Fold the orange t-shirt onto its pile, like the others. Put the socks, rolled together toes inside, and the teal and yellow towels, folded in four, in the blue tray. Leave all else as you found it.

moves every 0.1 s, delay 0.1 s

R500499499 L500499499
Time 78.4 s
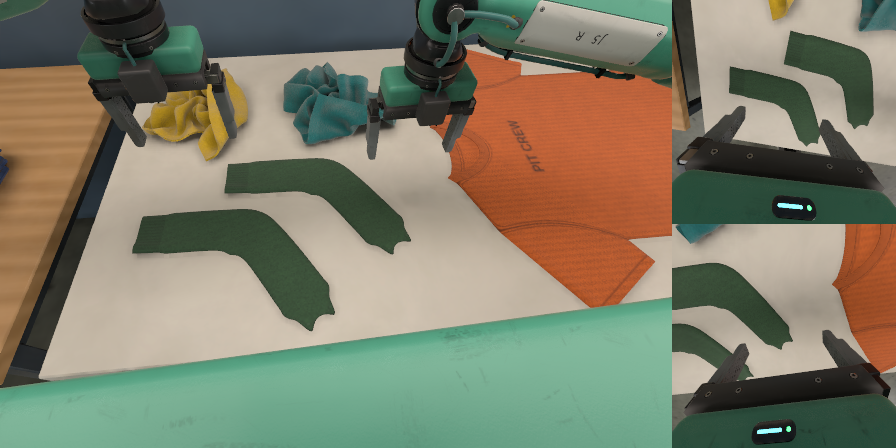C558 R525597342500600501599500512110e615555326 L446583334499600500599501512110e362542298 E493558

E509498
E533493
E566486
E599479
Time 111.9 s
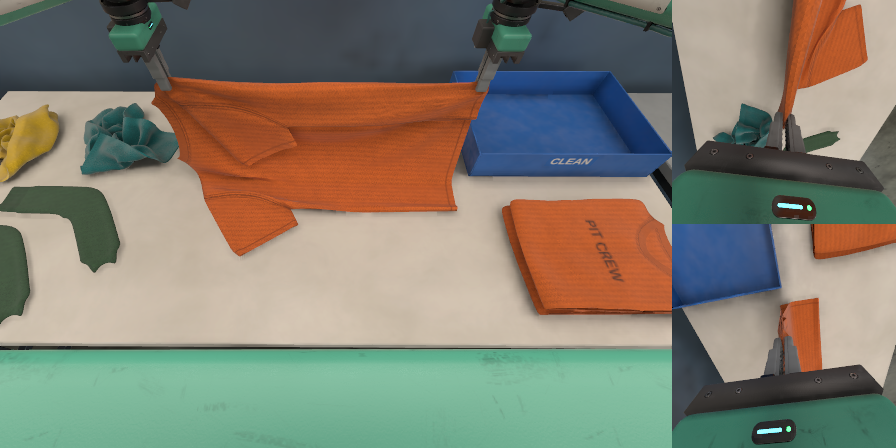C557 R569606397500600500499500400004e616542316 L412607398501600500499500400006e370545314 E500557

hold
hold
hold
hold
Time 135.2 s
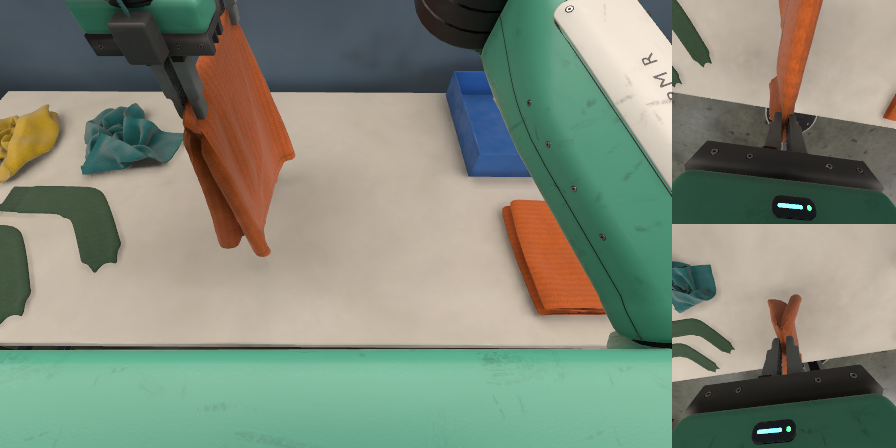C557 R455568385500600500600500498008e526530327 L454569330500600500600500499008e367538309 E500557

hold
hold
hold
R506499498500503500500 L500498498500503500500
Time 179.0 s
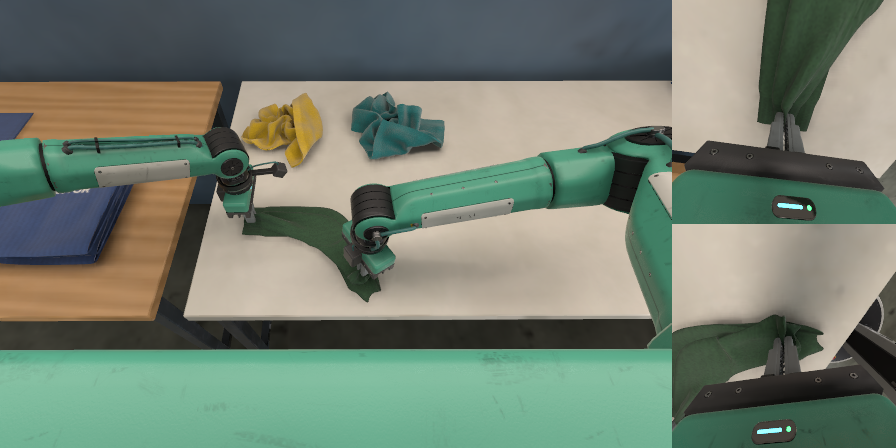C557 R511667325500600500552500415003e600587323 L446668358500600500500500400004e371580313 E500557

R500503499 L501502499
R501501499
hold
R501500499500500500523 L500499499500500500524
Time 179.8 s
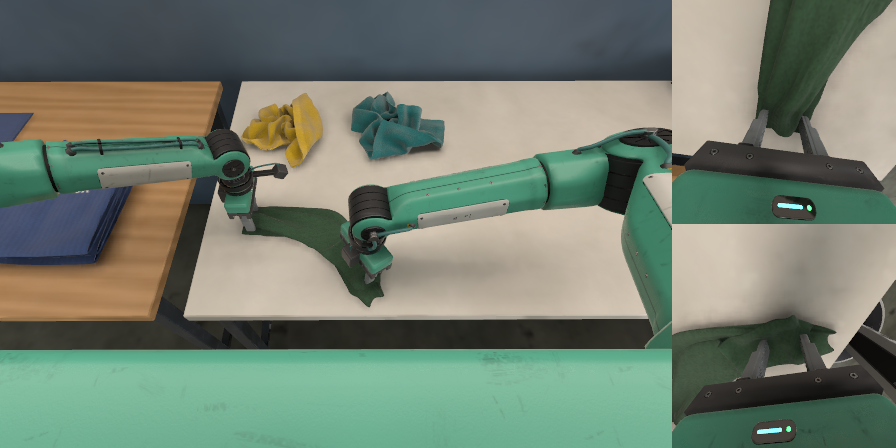C557 R510668325500600500552500415046e599588323 L446669358500600500500500400047e371581313 E500557

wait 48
R501482499 L500480499e499489502
R502467500500500501503 L502463498e495480501
R508468506496500507500 L509467494501498500500
R515480511492500513504 L516484489500495500500
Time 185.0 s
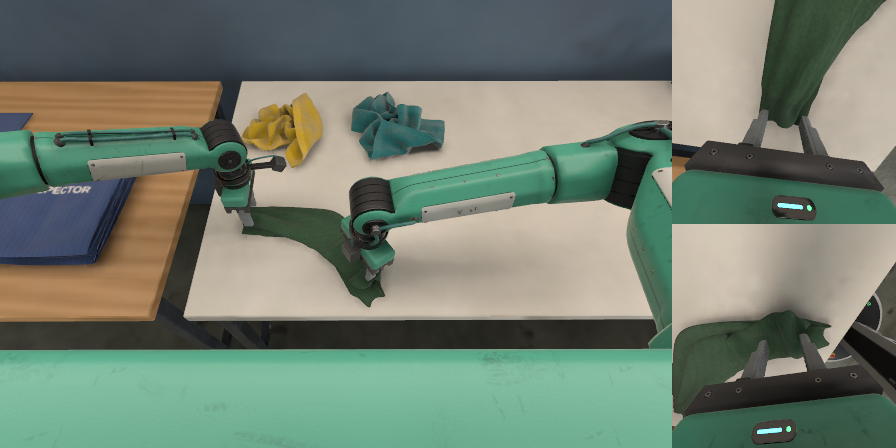C557 R510661325499600500552500415047e601584323 L446662358500600500500500400047e370576313 E500557

R520485515491500515500 L521491488500494500500
R521485515490500516500 L522491488500494500503
R519484515490500516500 L520491487500494500500
R519484514491500516505 L519491487500494500500
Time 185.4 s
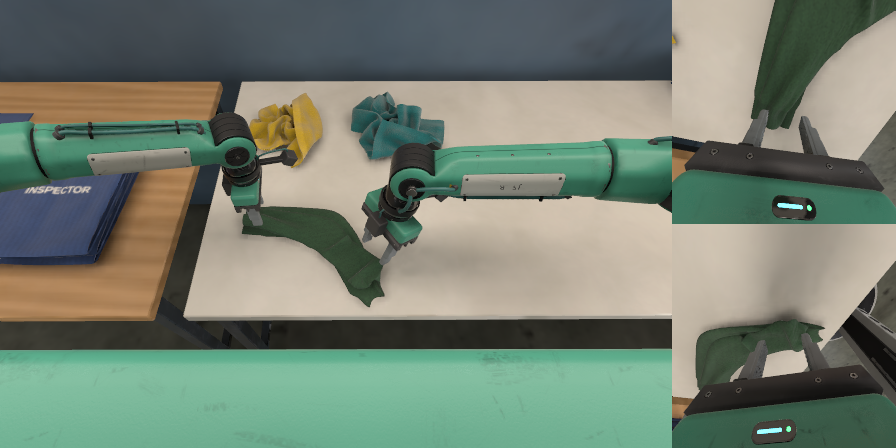C557 R517654331479597487553500415051e617581314 L454656353500600500508500400050e372576315 E500557

R519484514491500515500 L520492487500494500500
R519484514490500515500 L520492488500493500500
R519484515490500516500 L520492488499494500500
R519484514490500516505 L520491488499494500503
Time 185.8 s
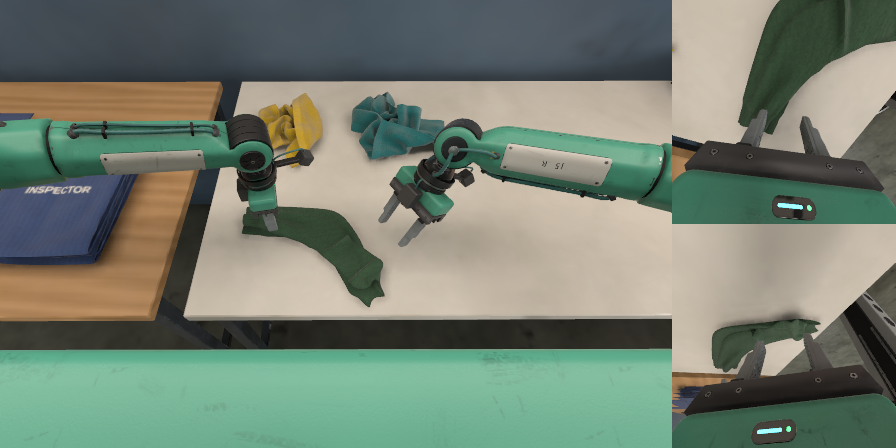C557 R526647338457587473553500415056e627582305 L462653348500600501518501402050e376576318 E500557

R519483514490500515500 L519491487500494500500e513498509
R519483514491500515500 L519491487500494500500
R520483515491500515500 L519492487500494500500
R520482515490500515505 L519492488500494500500
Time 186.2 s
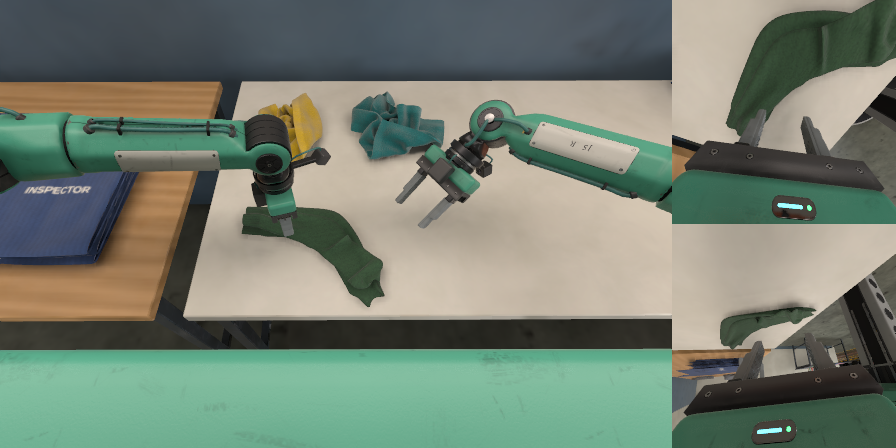C557 R534640344439569462553500415061e632584299 L471649343500600500527500404053e382575322 E500557

R519482515490500515500 L519492488500494500500
R518483514491500514500 L518492488500494500503
R511489508495500509500 L511495492
hold
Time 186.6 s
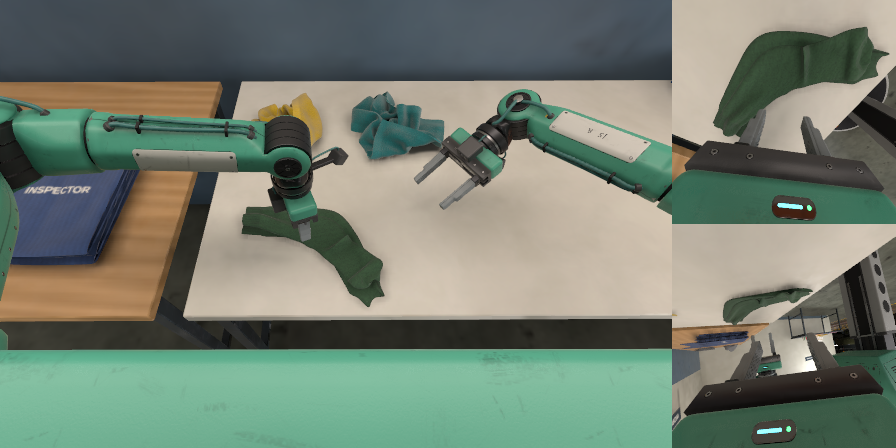C557 R543632351426548454553500415066e631588298 L479646338499600500536500407055e388576325 E500557

R498498498500500500500 L499499498
R498499498
L499499499
hold
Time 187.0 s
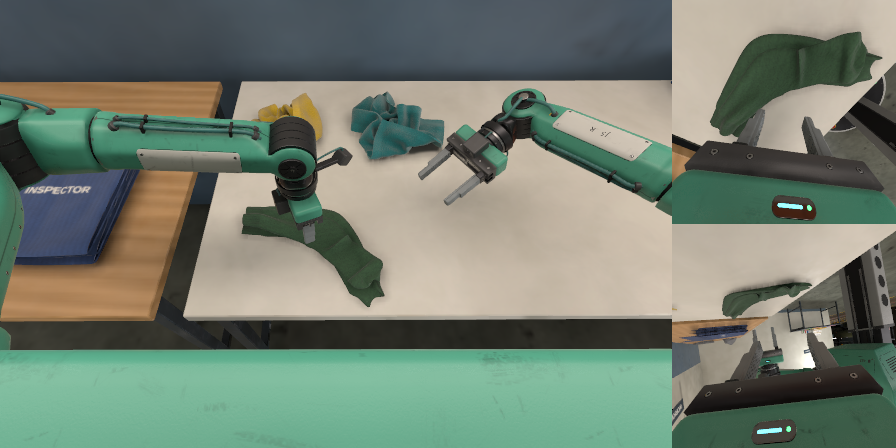C557 R544631352424545453553500415066e631588298 L480645337499600500536500407056e389576325 E500557

hold
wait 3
R498499499 L498500499
hold
hold
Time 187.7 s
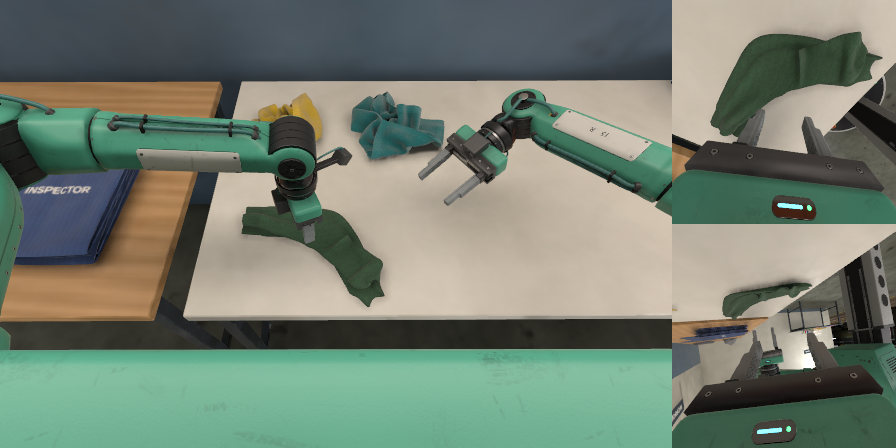C557 R544631352424545453553500415066e631588298 L480646338499600500536500407056e388576325 E500557

hold
R493498502497501506500 L514505490500498500503
R486497505493502511500e487512509 L528510481500497500505
R484498507492502513500 L535512478500497500500
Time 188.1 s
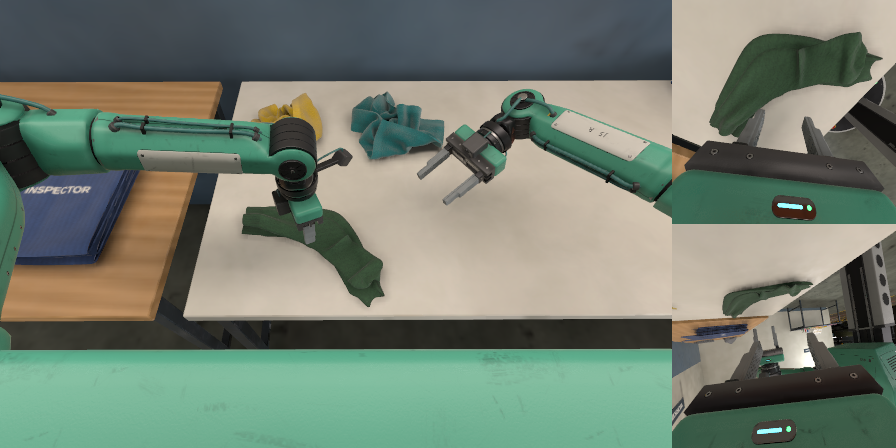C557 R543631353422542453552501415066e630589299 L482647336499600500538500407059e391577326 E500557

R484496508492503514500 L535512478500496499503e533512510
R483496507492503514500 L534512477500496499500
R483496507492502513500 L533512477500496500500
R483497507492502513500 L533512477500497500500
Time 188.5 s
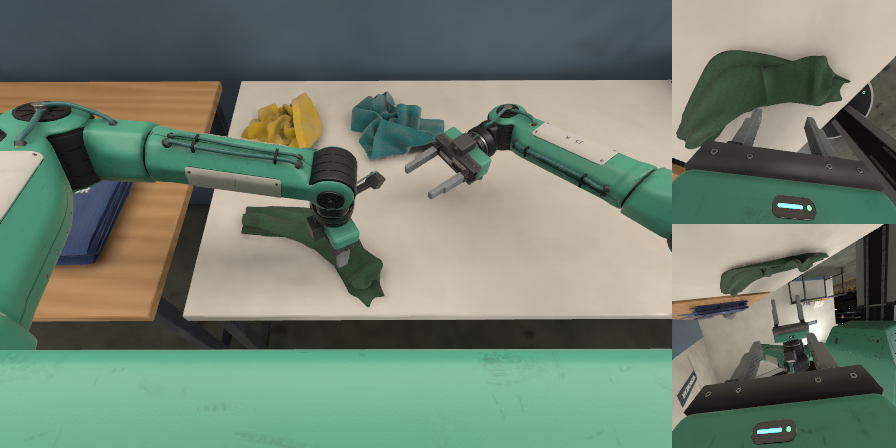C557 R536630356414519452549500413066e624596301 L497652327500600500543500410064e405583330 E500557

R485497507493503513500 L531511479500497500500
R491498504496502508500 L519507487
L506502495500499499503
R498498499
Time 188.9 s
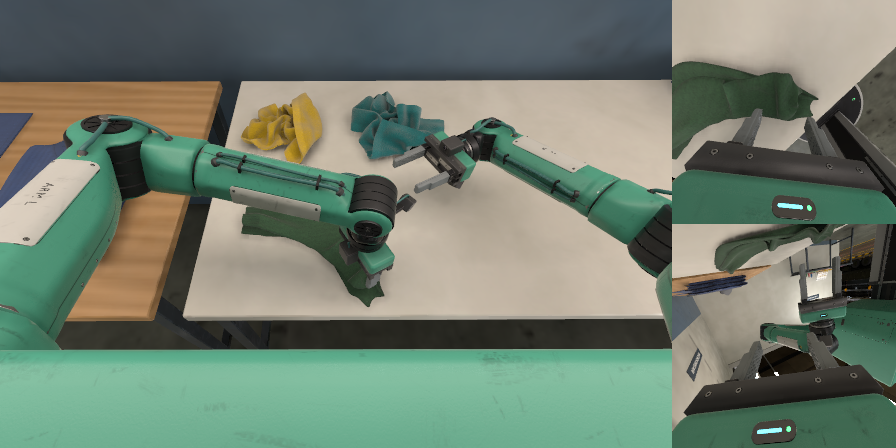C557 R530629359412500453547500412066e617603303 L509657318499600500546500411064e418589331 E500557

hold
hold
L499499499
hold
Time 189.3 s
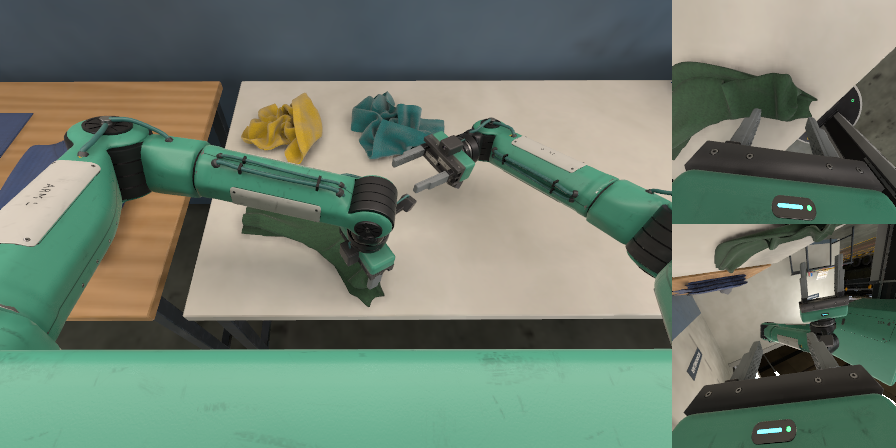C557 R530629359412500453547500412066e617603303 L509657319500600500547500412067e418589331 E500557

hold
hold
L499519499
L499536499
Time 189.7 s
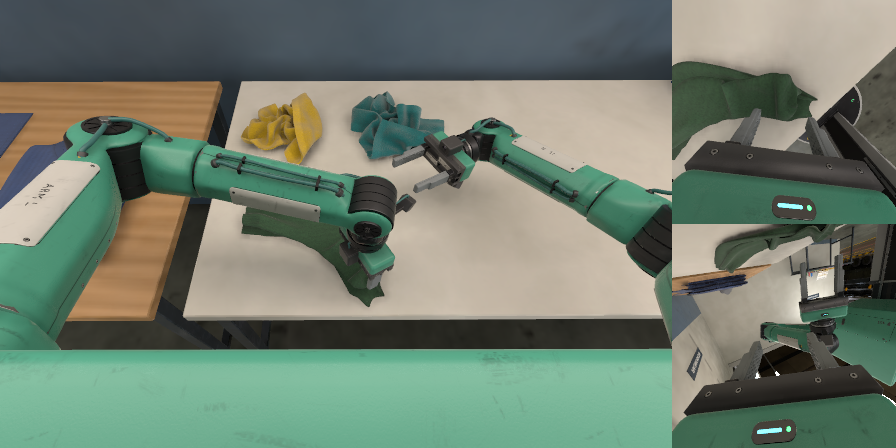C557 R530629359412500453547500412066e617603303 L509657319500600500547500412067e418589331 E500557

L499531499
L499515500
L499508499
L499508498
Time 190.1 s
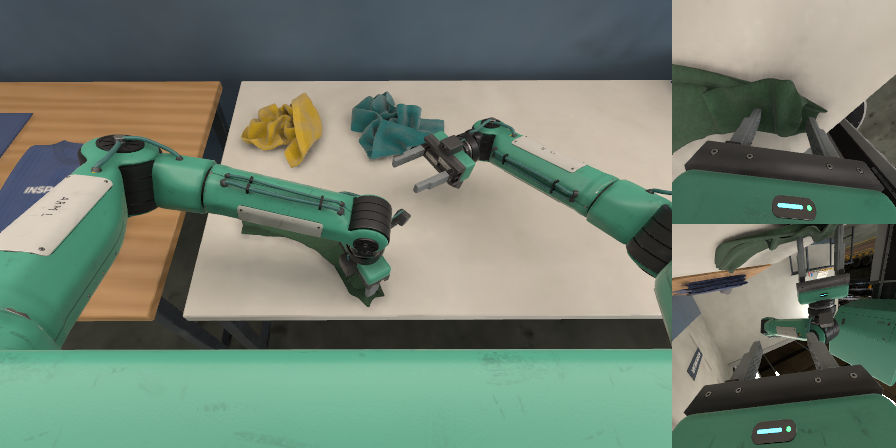C557 R530629359412500453547500412066e617603303 L509669319500600500547500412067e418595329 E500557

L499505499e502499500
Le502498501
hold
hold
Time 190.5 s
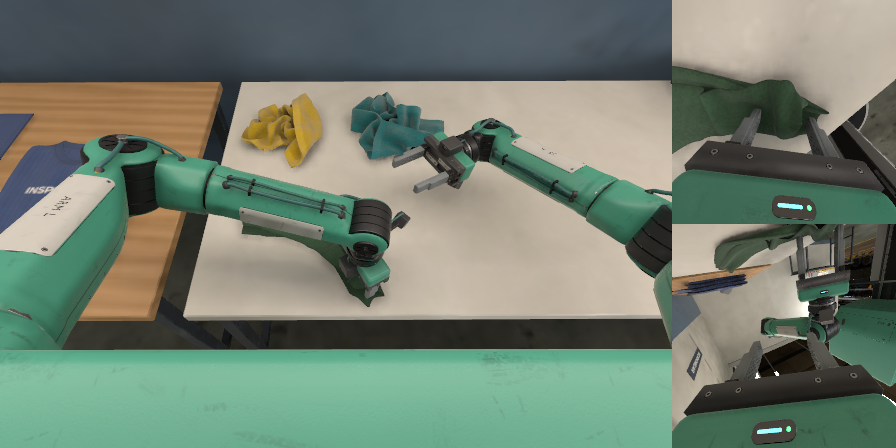C557 R530629359412500453547500412066e617603304 L509670319500600501547501412067e419595330 E500557

L499503499499500500477
hold
hold
hold
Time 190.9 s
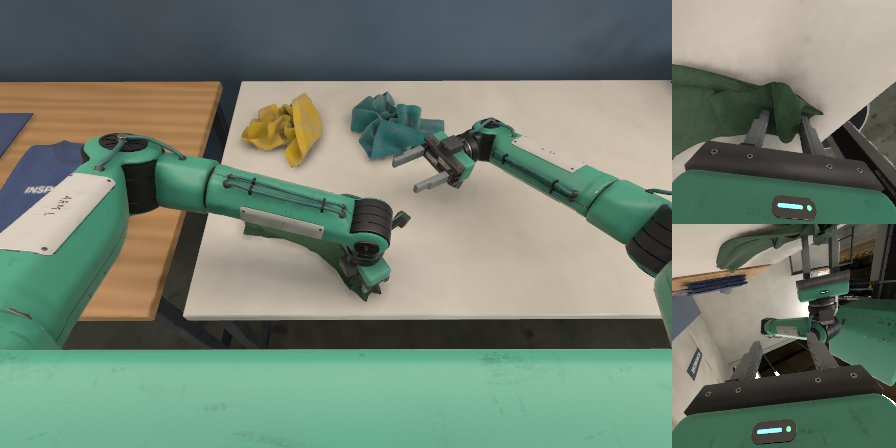C557 R530629359412500453547500412066e617603303 L509670319499600501547501412044e419595330 E500557

L499503497499500499490
L499503497499500499490
L499503497499500499490
L499503498499500500490
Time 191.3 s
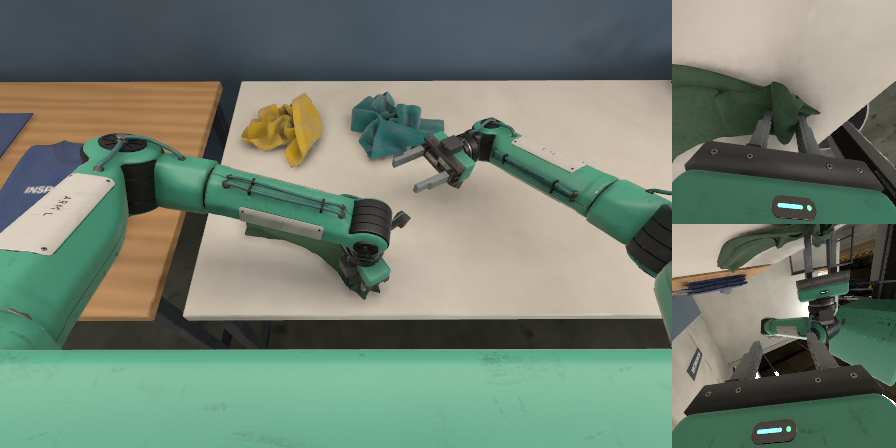C557 R530629359412500453547500412066e617603303 L509670319500600501547501412034e419595330 E500557

L499503498499500500496
hold
hold
hold
L500503498499500500490
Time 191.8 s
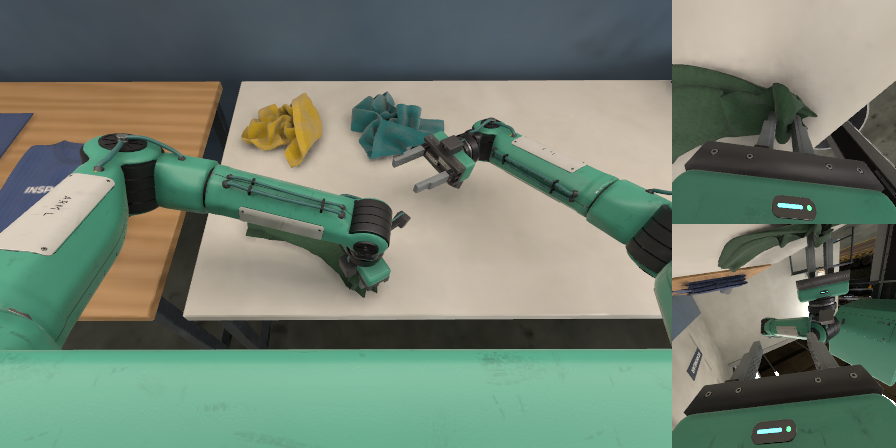C557 R530629359412500453547500412066e617603303 L509670319499600501547501412022e419595330 E500557

L500503498499500500490
L499503498499501499494
L499503498499501499494
hold
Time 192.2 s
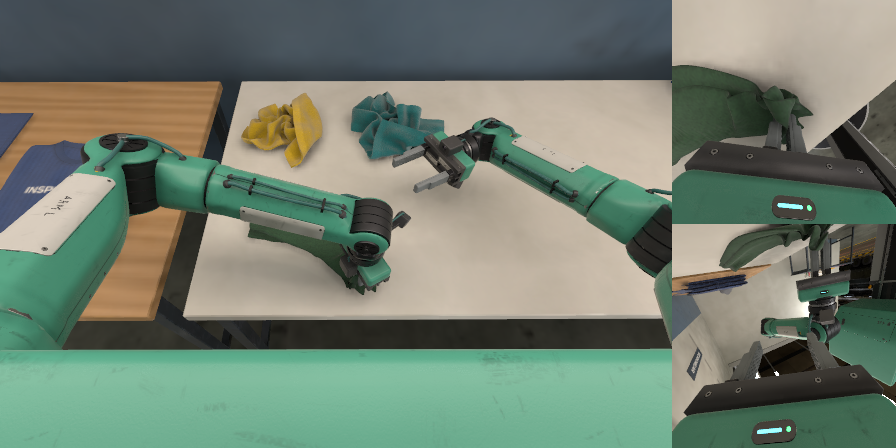C557 R530629359412500453547500412066e617603304 L509670319500600501546501411008e419595330 E500557

hold
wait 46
L499496498
L499488498
L500483499
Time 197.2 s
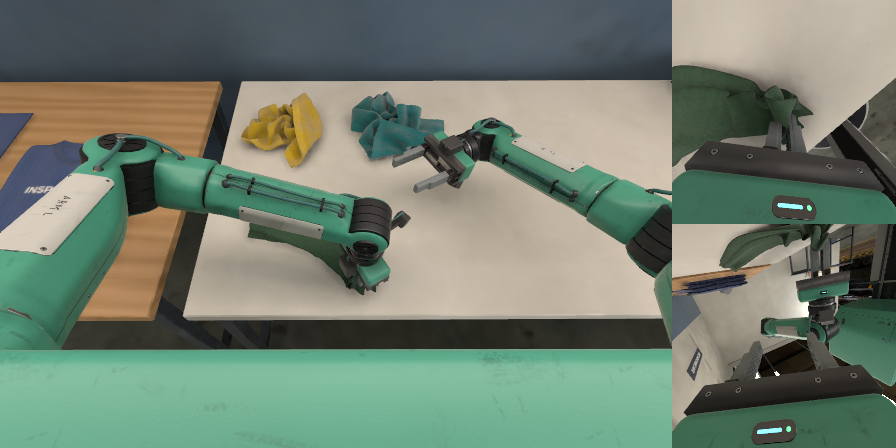C557 R530629359412500453547500412066e617603303 L509669319500600500546500411007e419595330 E500557

R498500497 L499480500
R493506489 L496477505
R487513481500500500497 L493473511
R484516477 L491471514
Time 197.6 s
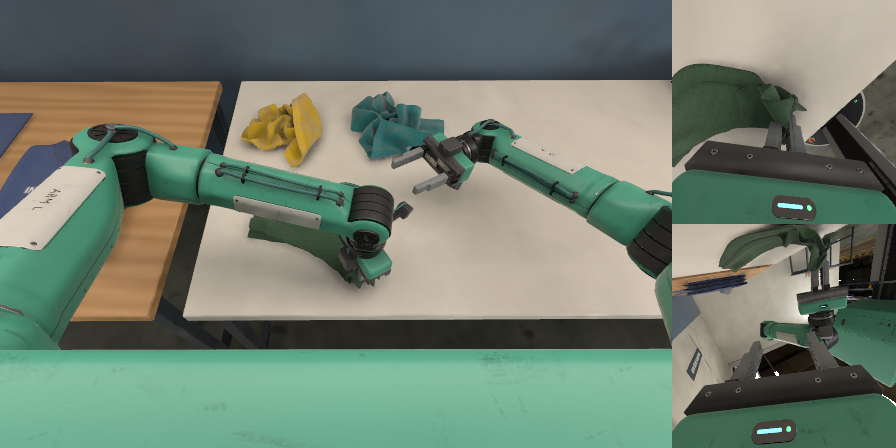C557 R529630358412500453547500412066e618604302 L509661320500600500546500411007e417591331 E500557

R484516477 L491472514
R485516477e500507494 L491472515
R485516477 L491472515
R485517476500500500497 L491472514
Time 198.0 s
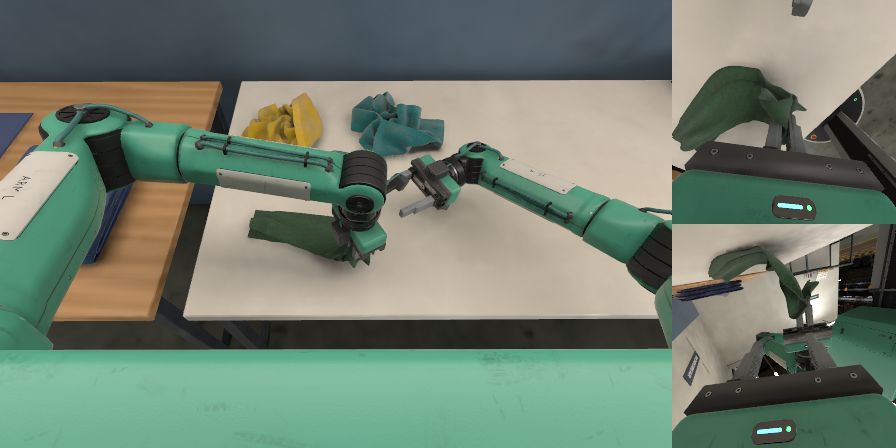C557 R523638348412500453547500412063e619608299 L505649326500600500546500411007e413583332 E500557

R486516478 L492474513
R491509486 L494484508
L498494502
L499499499
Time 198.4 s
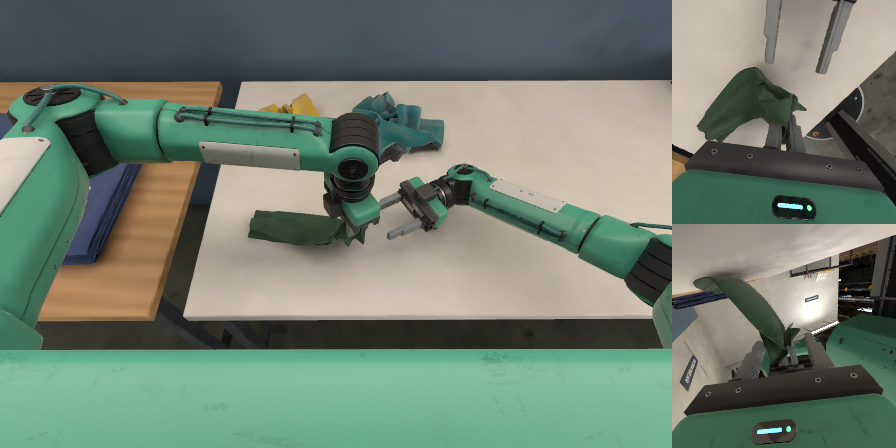C557 R518644340412499453547500412060e619612296 L502639332500600500546500411007e409578333 E500557

hold
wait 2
R498499499500500500521
R493499497
R488499495500500500533
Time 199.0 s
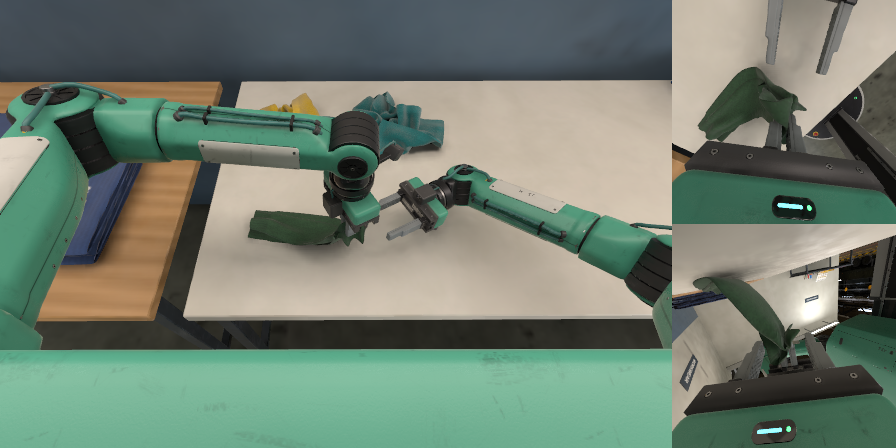C557 R518644340412499453547500412068e619612296 L502639332500600500546500411007e409577333 E500557

R486498495
R485498494
R481498491
R479499489
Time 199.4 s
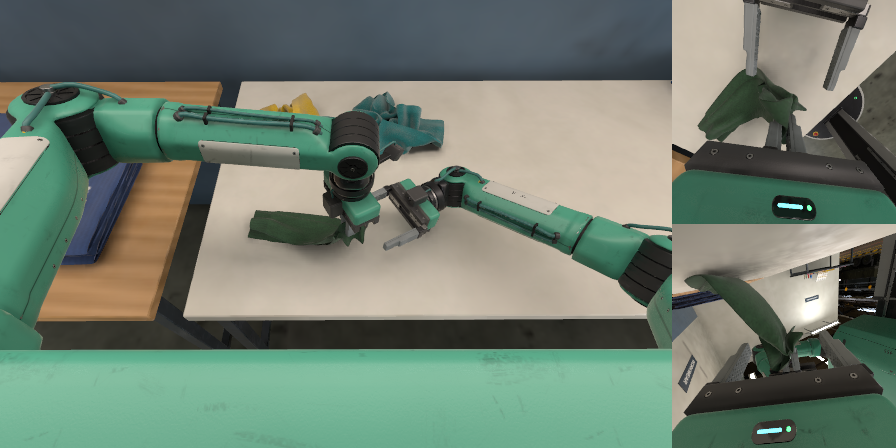C557 R512644338412499453547500412101e617613296 L502639332500600500546500411007e409577333 E500557

R478500488e493503504
R478499487 Le501496501
R478499488
R478499488
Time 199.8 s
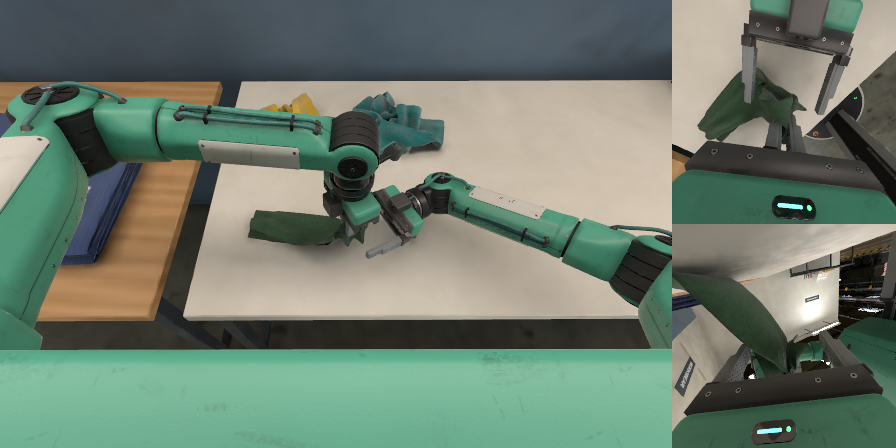C557 R503644334412499453547500412101e615615297 L502639332500600500546500411007e409577333 E500557

R478499488
R479499488
R487499492
hold
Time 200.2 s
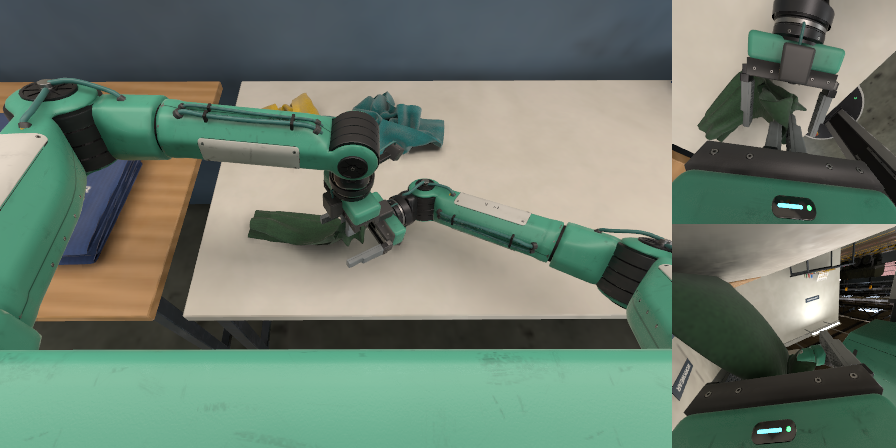C557 R494643329412499453547500412101e611617298 L502639332500600500546500411007e409576333 E500557

hold
hold
hold
hold
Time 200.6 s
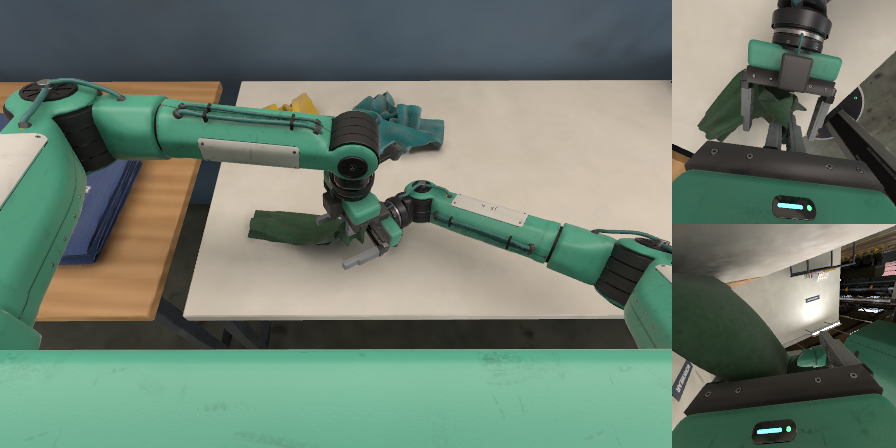C557 R493643328412499453547500412101e611617298 L502639332500600500546500411007e409576333 E500557

R500500499500500500460
R500500499500500500460
R499499499500500499460
hold
hold
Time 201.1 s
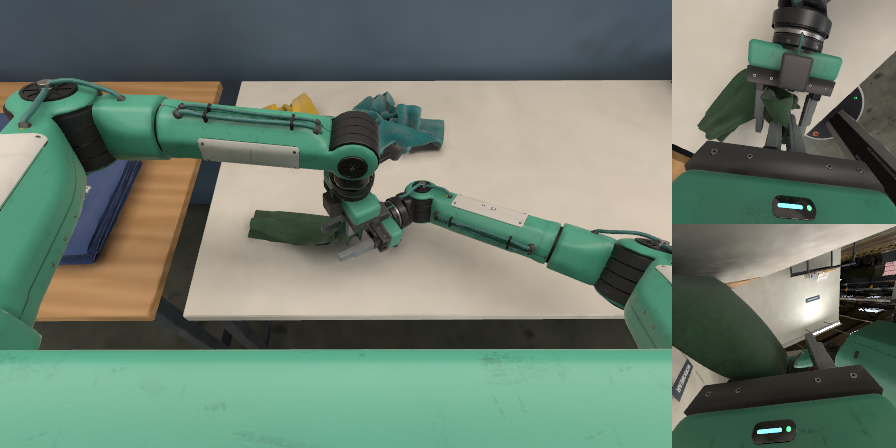C557 R493644328411500453547500411060e611617298 L502639332500600500546500411007e409576333 E500557

hold
R500499499501500500460
R500499499500500500460
R499499499500500500470
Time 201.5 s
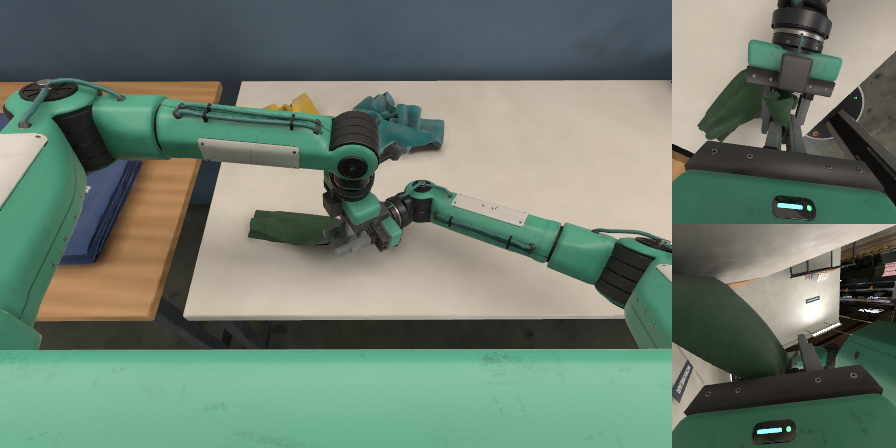C557 R493644328412500453547500412030e611617298 L502639332500600500546500411007e409576333 E500557

hold
hold
hold
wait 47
L500499499500500500526
